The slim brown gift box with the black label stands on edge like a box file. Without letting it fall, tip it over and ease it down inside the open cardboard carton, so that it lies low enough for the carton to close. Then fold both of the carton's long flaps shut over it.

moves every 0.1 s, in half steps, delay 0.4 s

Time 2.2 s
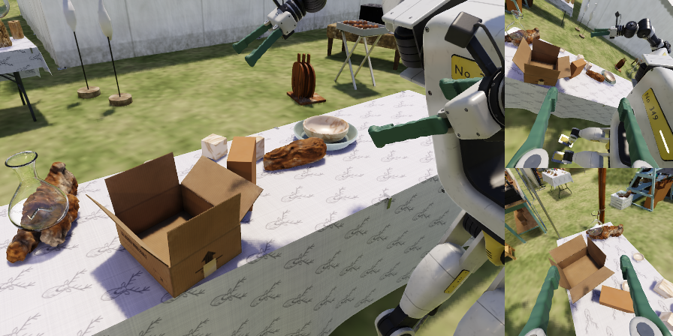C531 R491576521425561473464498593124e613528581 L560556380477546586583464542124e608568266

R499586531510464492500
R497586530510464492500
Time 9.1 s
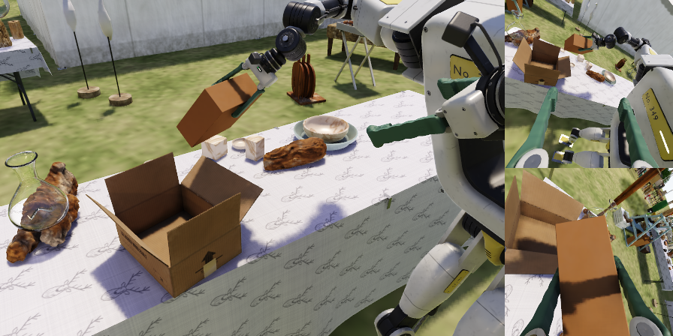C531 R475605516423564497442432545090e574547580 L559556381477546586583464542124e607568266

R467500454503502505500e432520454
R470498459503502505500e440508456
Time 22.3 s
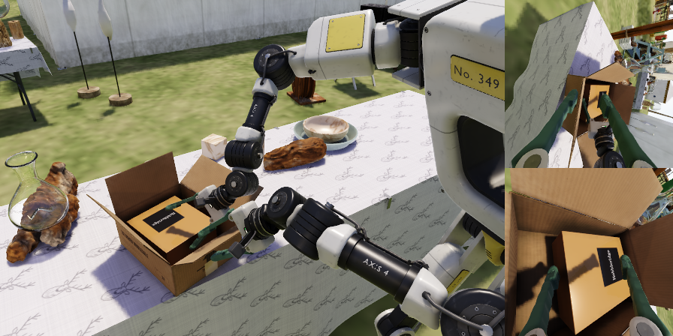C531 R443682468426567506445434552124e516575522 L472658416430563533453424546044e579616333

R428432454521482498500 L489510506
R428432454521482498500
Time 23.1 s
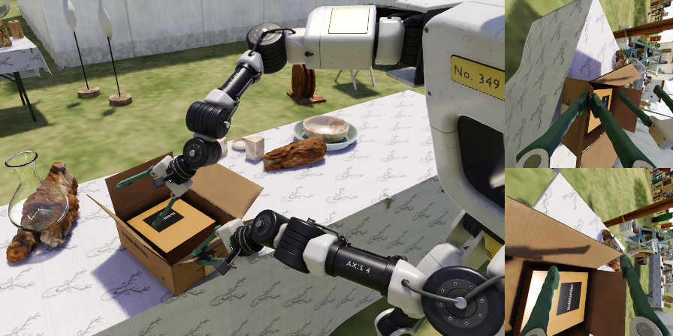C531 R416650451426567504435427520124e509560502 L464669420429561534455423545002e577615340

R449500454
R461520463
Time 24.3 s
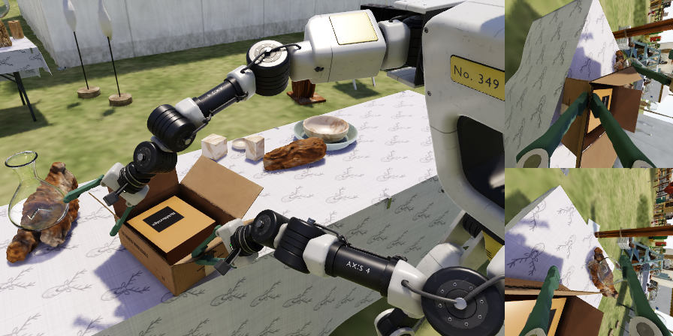C531 R397648436426567504433426503124e509565476 L464669420429561534455423545002e577615340

R562534563
R557546558
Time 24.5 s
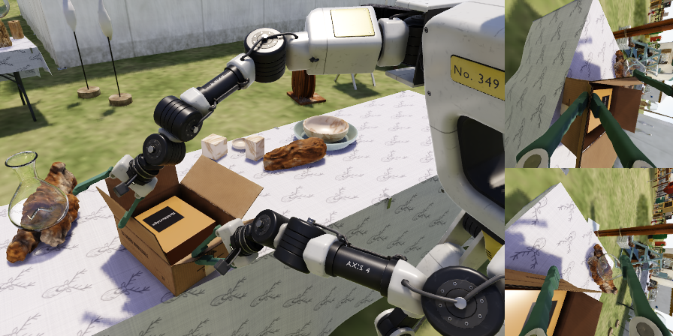C531 R404644442426567504433425503124e508558492 L464669420429561534455423545002e577615340

R550562552
R540572542
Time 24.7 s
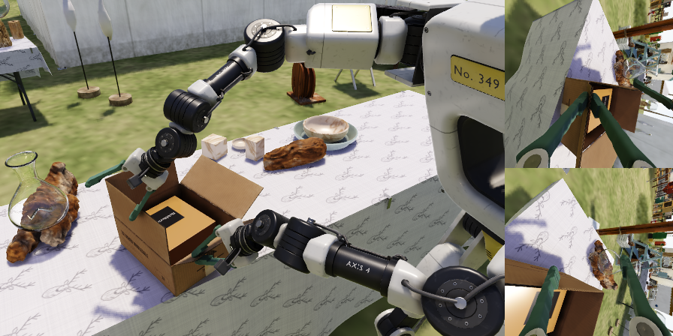C531 R410645449426567504433426503124e508556501 L464669420429561534455423545002e577615340

R530574529
R520568521
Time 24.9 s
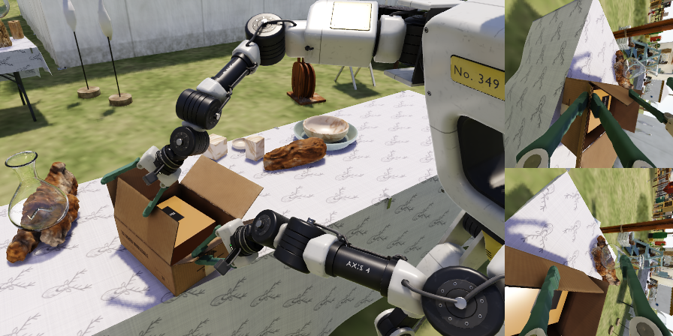C531 R417649455426567503433426503124e510556509 L464669420429561534455423545002e577615340

R512556511
R505540505
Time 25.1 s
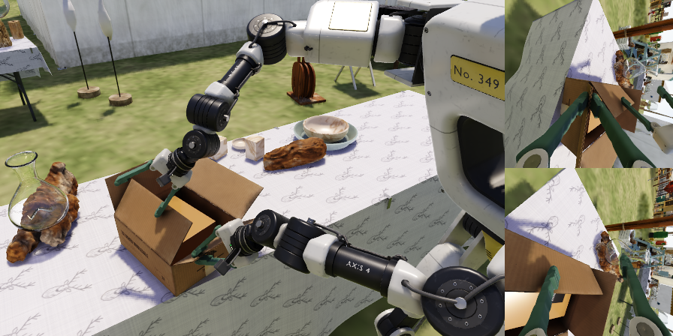C531 R422656461426567504433426503124e511560513 L464669420429561534455423545002e577615340

R502520500
hold
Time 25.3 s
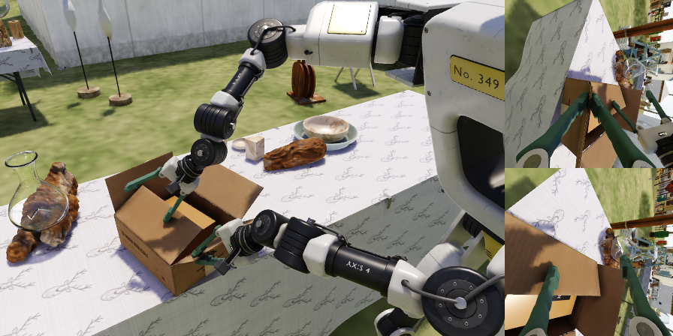C531 R424663464426567504433426503124e511563514 L464669420429561534455423545002e577615340

R500506500
hold
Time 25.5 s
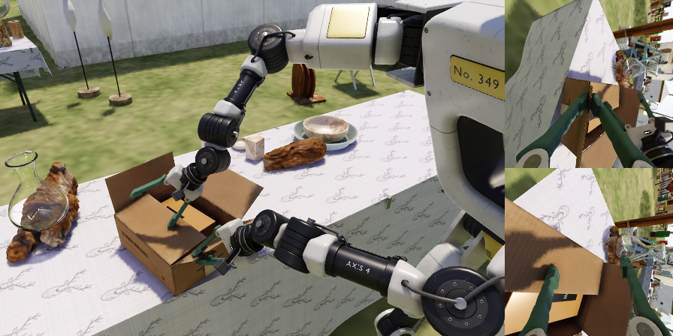C531 R425669465426567504433426503124e511566513 L464669420429561534455423545002e577615340

hold
hold
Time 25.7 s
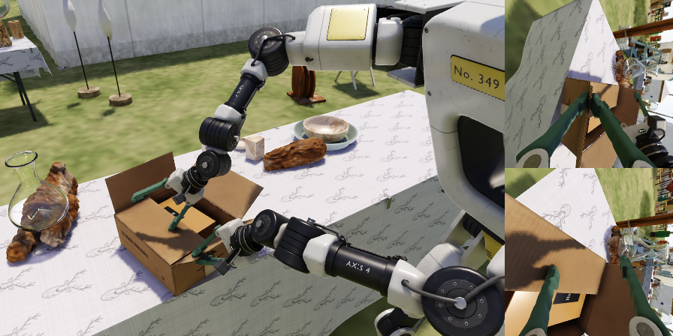C531 R426670465426567504433426503123e511566513 L464669420429561534455423545002e577615340

hold
L502502500
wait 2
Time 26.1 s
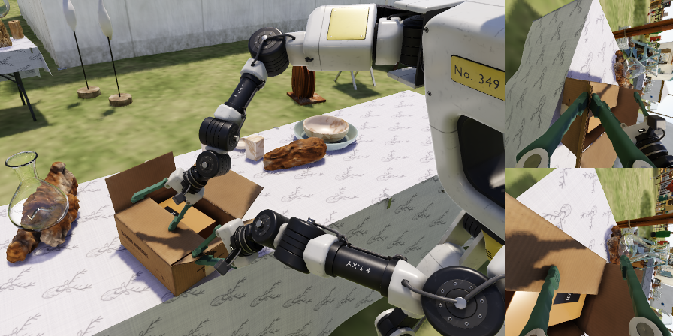C531 R426670465426567504433426503123e511566513 L464669420428561534455423545002e577615340

hold
R530490529e514494548
R560474560e532484595
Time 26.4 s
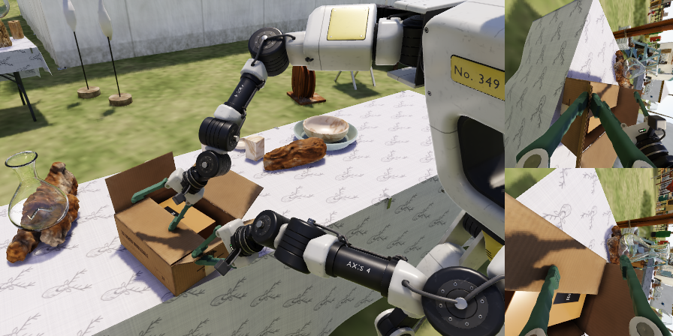C531 R426670465426567504433426503123e511566513 L464669420428561534455423545002e577615340

R573460577
R574458575 L500498502500500500500
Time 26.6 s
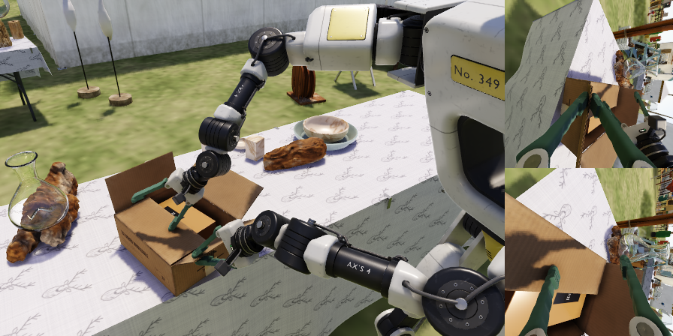C531 R426670465426567504433426503123e511566513 L465669420428561534455423545002e577615340

R574462574e555480604
R572460571e567490607
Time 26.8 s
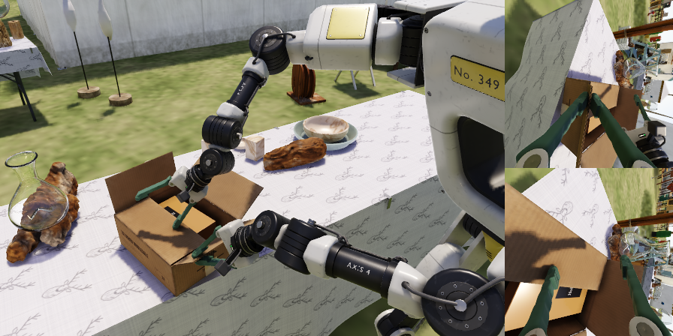C531 R432668471426567504433426503124e514565523 L465669419428561534455423545002e577615340

R574460575
R574458575
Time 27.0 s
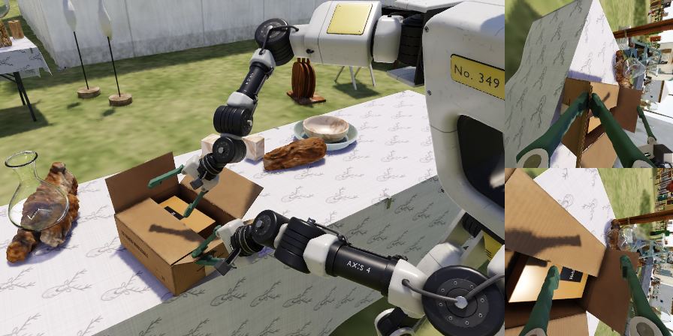C531 R440664479426567504433426503124e519562533 L464669420428561534455423545002e577615340

R574462575
R572466573
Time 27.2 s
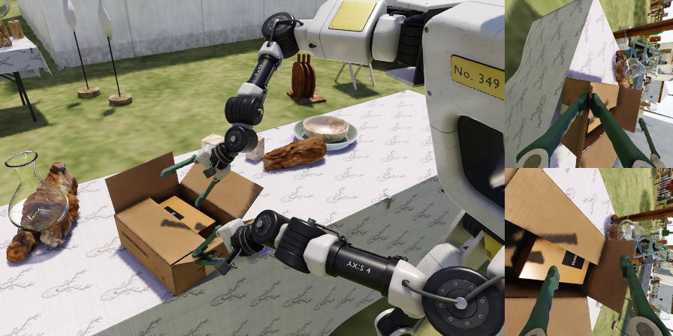C531 R447660486426567504433426503124e526561545 L465669420428561534455423545002e577616340

R572470573
R572482571
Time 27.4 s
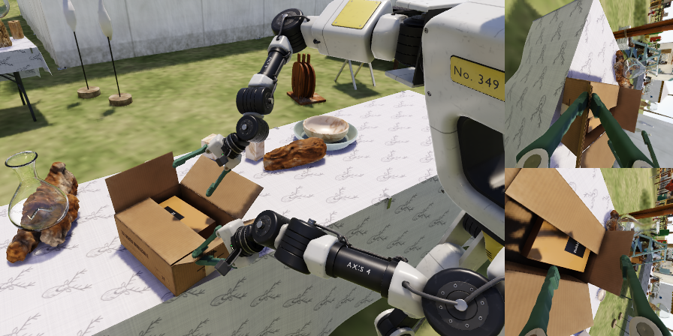C531 R455655495426567504433426503124e534559555 L465669420429561534455423545002e577615340

R564504563
R549528550
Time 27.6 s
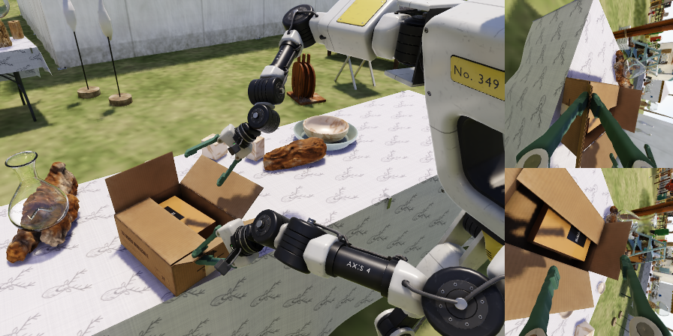C531 R463651503426567503433426503124e544558565 L465669420429561534455423545002e577615340

R518554520
R491566494
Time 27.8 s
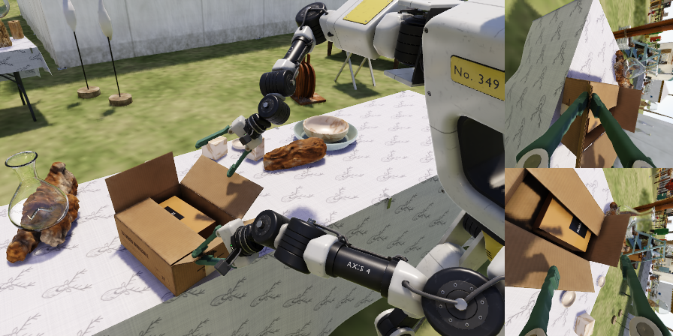C531 R471649510426567504433426503124e556558573 L465669420429561534455423545002e577615340

R470530471
R458480458 L498502500
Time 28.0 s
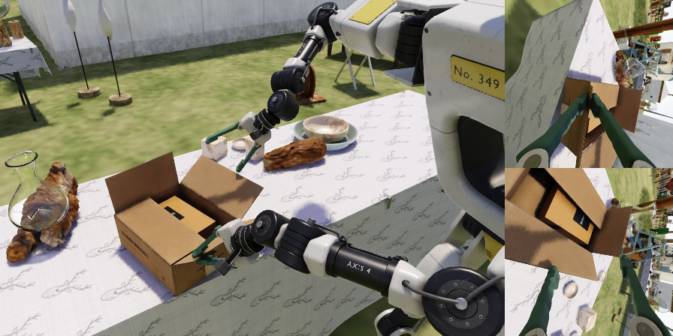C531 R477651516426567504433426503124e564559576 L465669420429561534455423545002e577615340

R451448452
R450444450
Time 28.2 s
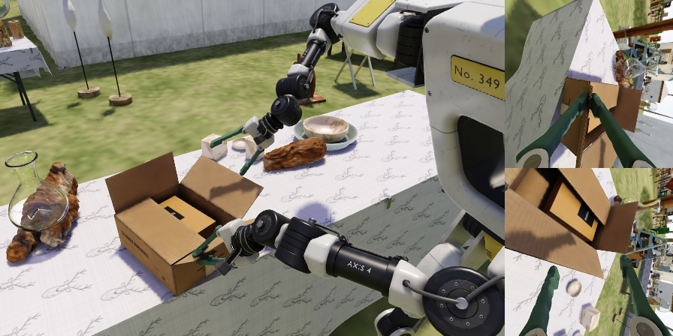C531 R477657516426567504433426503124e563560576 L465669420428561534455423545002e577615340

R444452447e441492460
R441464442
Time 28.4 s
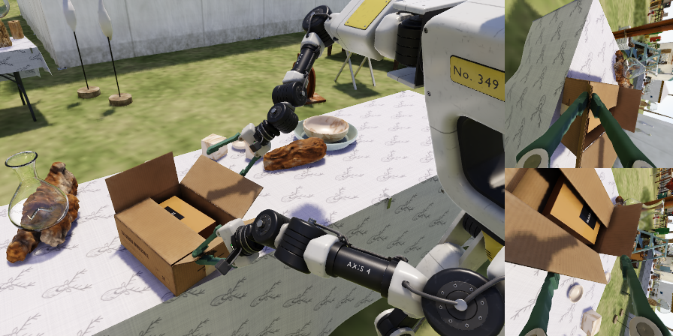C531 R472657511426567503433426503124e555561572 L465668420428561534455423545002e577615340

R436482437
R435498434
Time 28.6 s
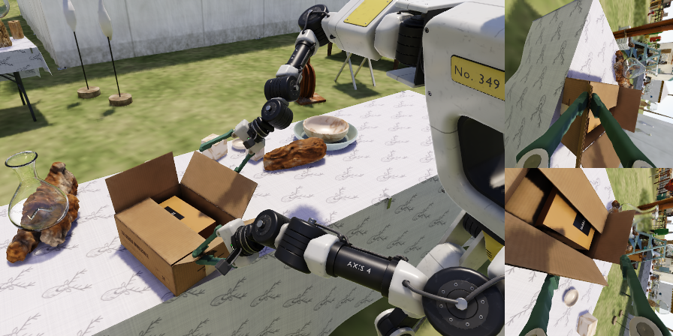C531 R467651506426567503433426503124e550559569 L465669420428561534455423545002e577615340

R436522437
R441540442
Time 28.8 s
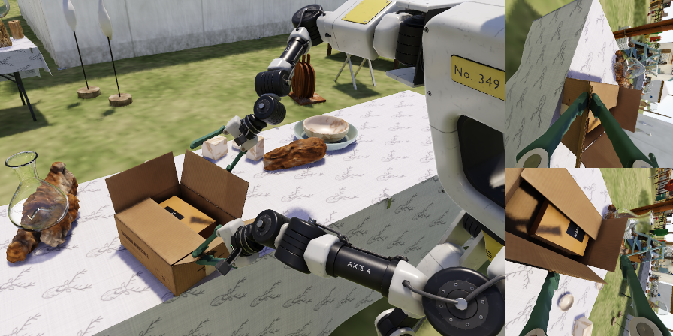C531 R460647500426567503433426503124e543559564 L465669420428561534455423545002e577615340

R448558448
R456570456e458530438
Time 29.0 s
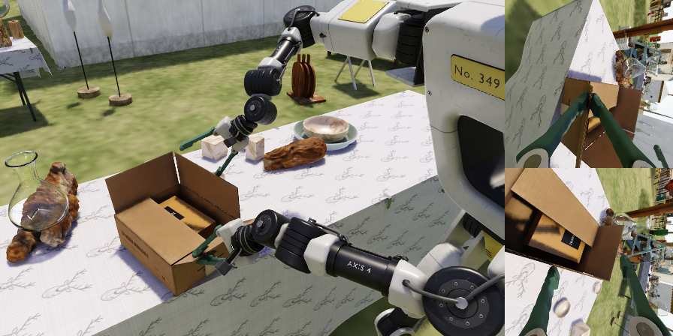C531 R453646493426567503433426503124e535559556 L465669420428561534455423545002e577615340

R470574469e470530450
R480570481500498502500
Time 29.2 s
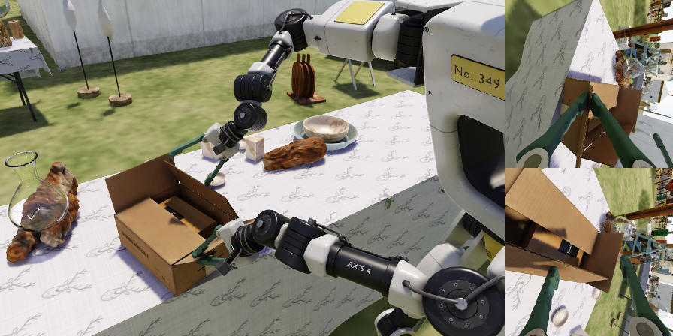C531 R447650486426567504433426503124e529561548 L465669420428561534455423545002e577615340

R492560492
R497542497
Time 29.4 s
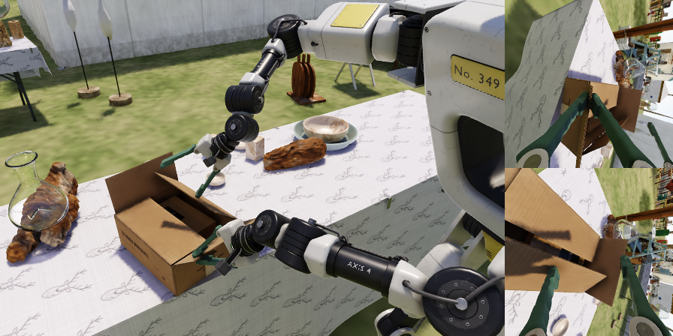C531 R442658481426567504433426503124e524564541 L465669420428561534455423545002e577615340

R498522500
hold
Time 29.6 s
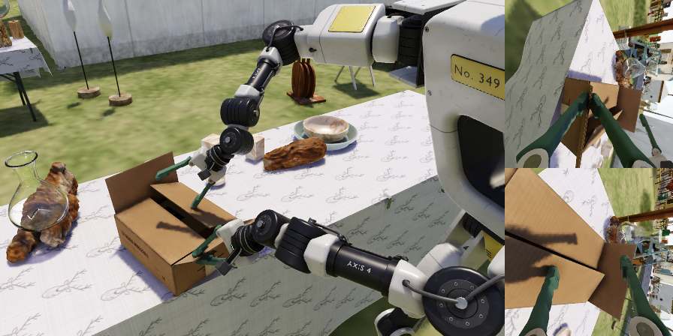C531 R440665479426567504433426503124e521568537 L465669420428561534455423545002e577615340

hold
L490480510502500500516
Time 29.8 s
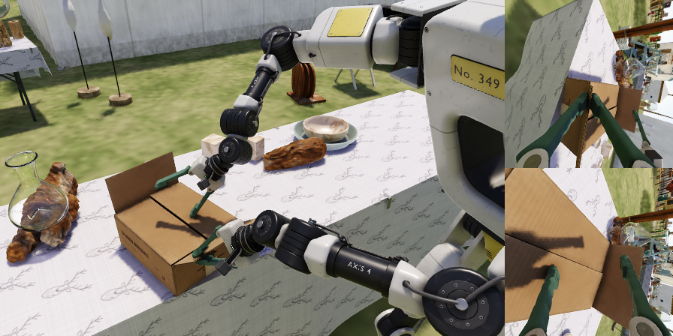C531 R439670478426567503433426503124e521570535 L465669420428561534455423545002e577615340

L480460518502500500537
L472448527503500503500
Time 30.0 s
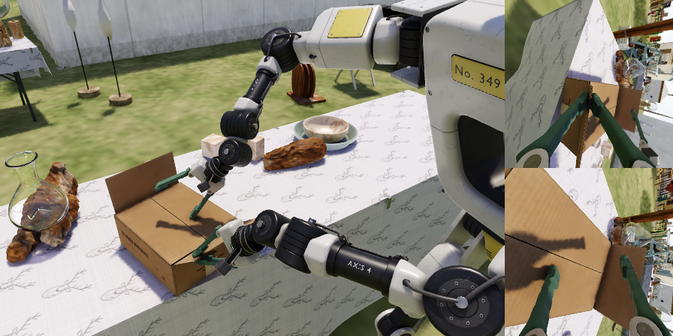C531 R439670478426567503433426503123e521570535 L465669420428561534455423545002e577615340

L471446529505498505540
L466456535508498508539
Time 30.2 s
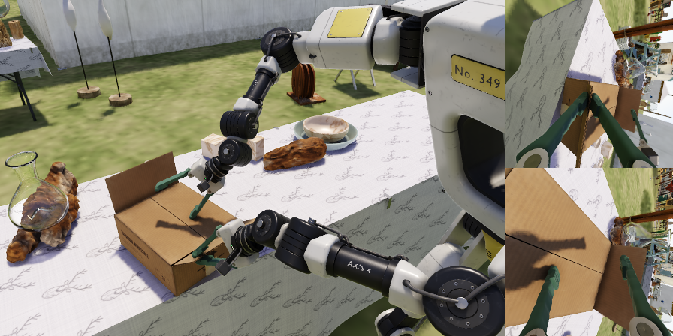C531 R439670478426567503433426503123e521570535 L464668420428561534455422544002e577615341

L459460538508500510527
L461472537507500508500
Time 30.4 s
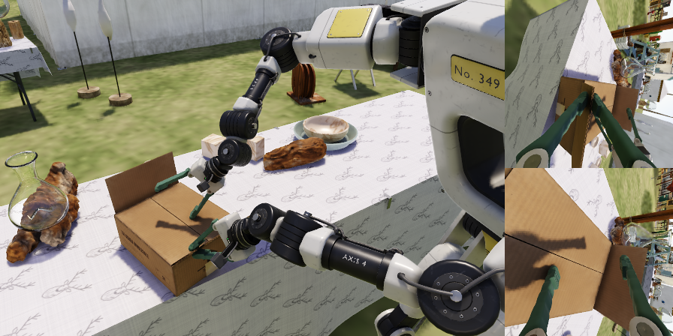C531 R439670478426568503433426503123e521570535 L461662423428560535456422544015e574612343

L468482532505500505500
L480490518
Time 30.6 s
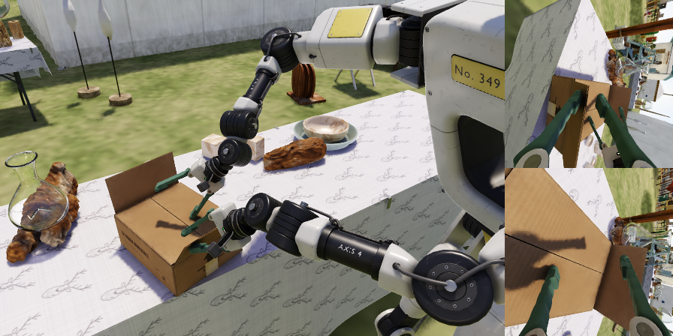C531 R439670478426567503433426503123e521570535 L458657427426557536458419541043e573610346

hold
hold
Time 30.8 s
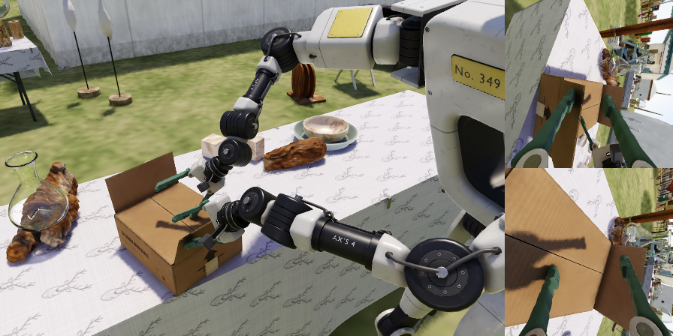C531 R439670478426567503433426503123e521570535 L454654431425554538460417539056e571608351

hold
hold
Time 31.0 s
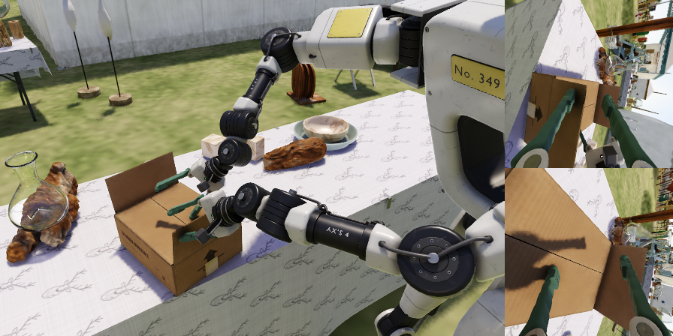C531 R439670478426567503433426503123e521570535 L451653433424553538461416539056e570606354

hold
hold
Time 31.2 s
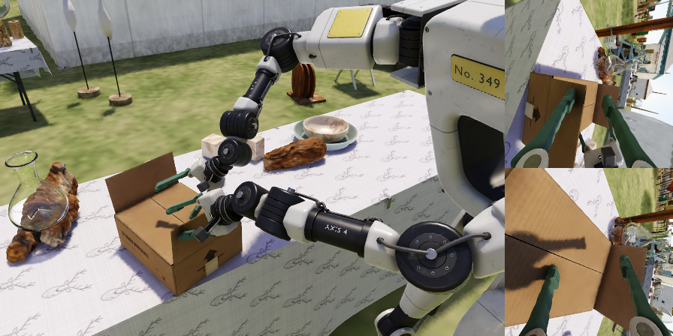C531 R439670478426567503433426503123e521570535 L451652433424553538461416539056e570606354

L498502500
hold
L498502502
hold
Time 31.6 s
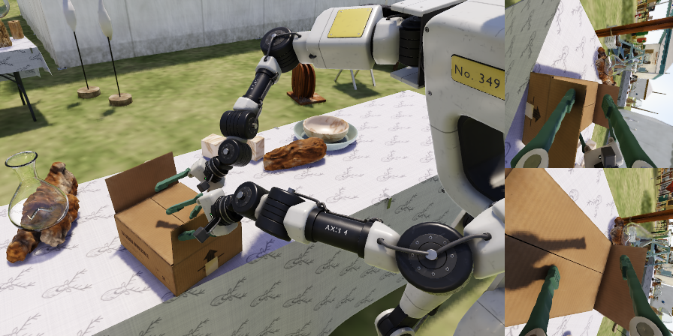C531 R439670478426567503433426503123e521570535 L451653433424553538461416539056e570606354

hold
R506462501 L521482486497500495515
R510418502 L547466473493500492529
R510388500 L559456466492500492500
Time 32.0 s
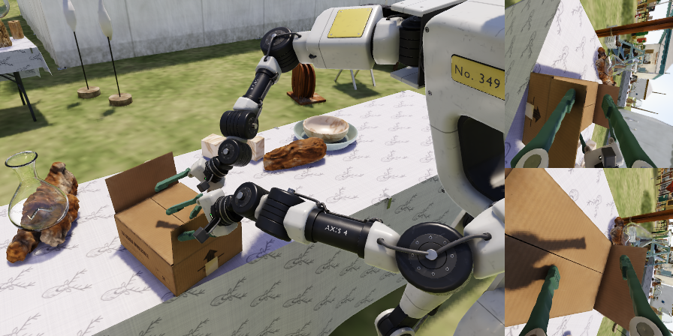C531 R439670478426567503433426503123e521570535 L451653433424553538461416538056e570606354

R515390499 L563456467492500490540
R512390501e507450516 L558456468490500490532
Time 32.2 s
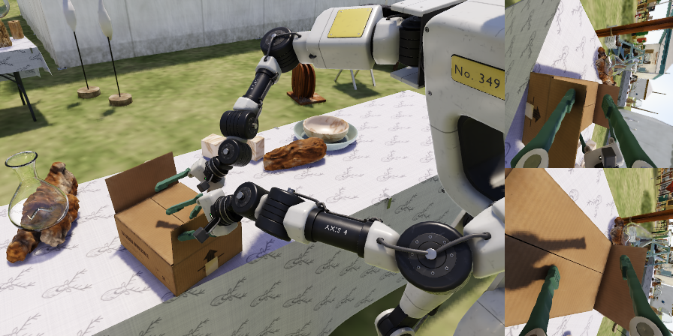C531 R439670478426568503432426503123e521569536 L452653433424553538461416539056e570607352

R510400502 L552462470492500492500
R503438503 L531476480495500495500
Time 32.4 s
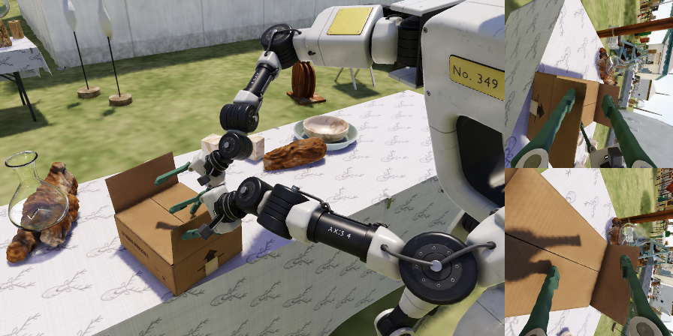C531 R440659478426567503433426503124e523564540 L457648430426556536458419541062e571608345

R502478500 L512494490
hold
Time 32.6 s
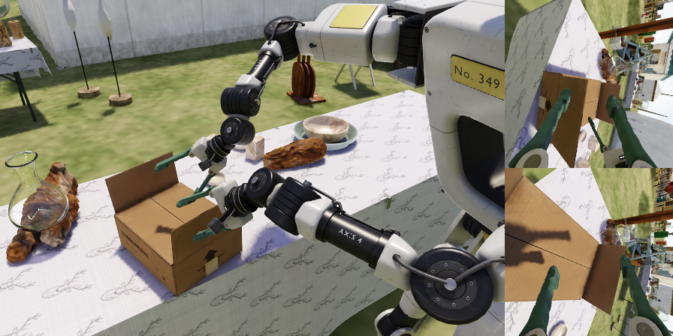C531 R442647478426567503433425503124e524559542 L464643426428560535456421543089e573609341

hold
hold
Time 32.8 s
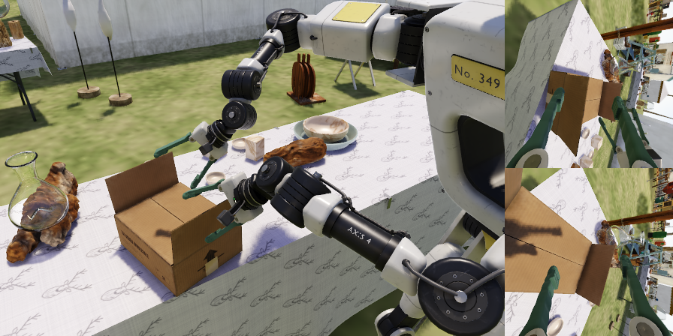C531 R443637478425566503434425503124e524556543 L469639423429562533454424545100e574610339

hold
L502498498
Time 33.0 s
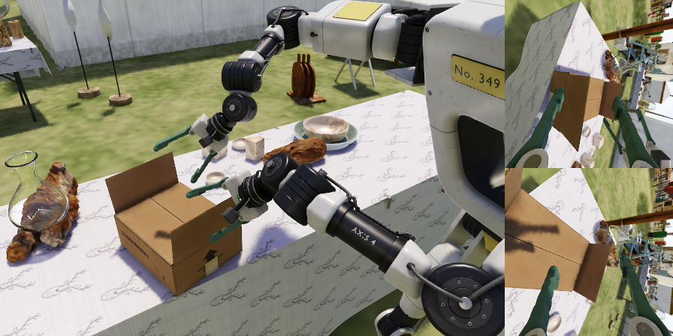C531 R443636478426567503433426503124e524556543 L470639423429563533454424546100e574610339

hold
hold
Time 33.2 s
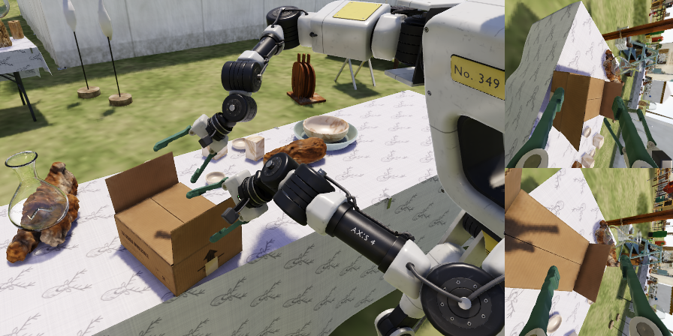C531 R443636478426567503433426503124e524556543 L470639423429563533453424546100e573610339

hold
hold
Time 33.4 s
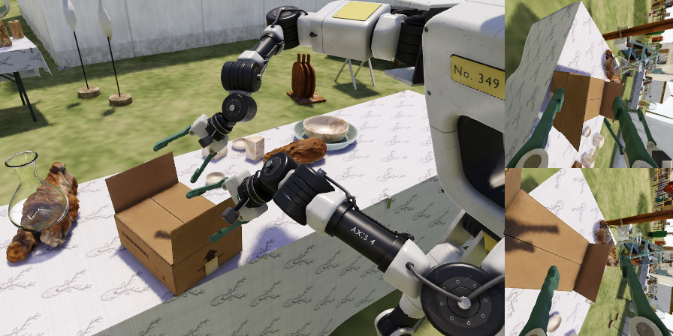C531 R443636478426567503433426503124e524556543 L470639423429563533453424546100e573610339

hold
hold
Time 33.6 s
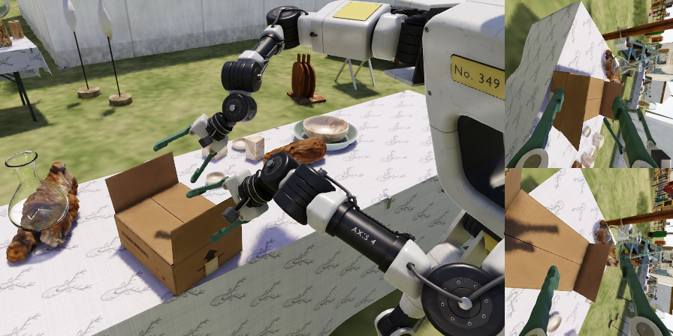C531 R443636478426567503433426503124e524556543 L470639423429563533453424546100e574610339

hold
hold
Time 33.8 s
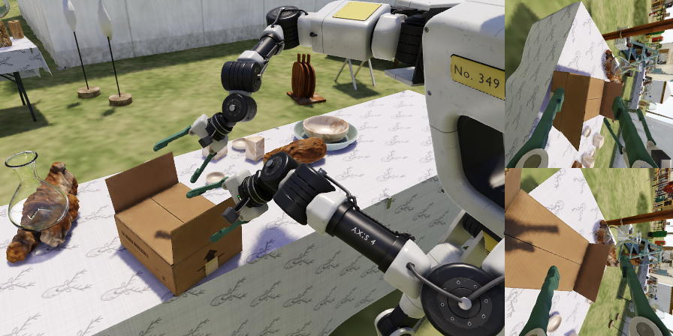C531 R443636478426567503433426503124e524556543 L470639423430563533453424546100e574610339

hold
hold
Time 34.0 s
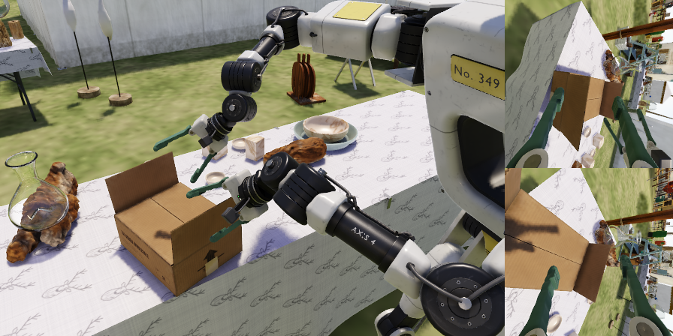C531 R443636478426567503433426503124e524556543 L470639423430563533453424546100e574610339

hold
hold
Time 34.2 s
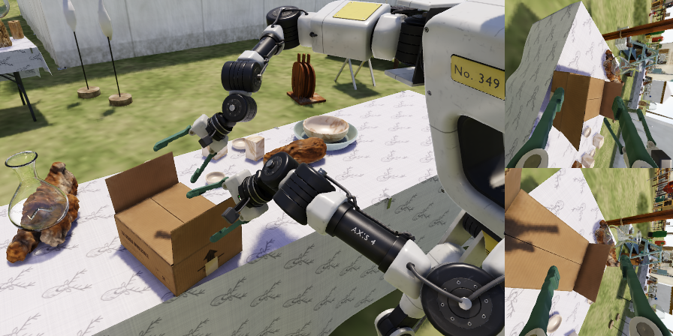C531 R443636478426567503433426503124e524556543 L470639423430563533453424546100e574610339

done
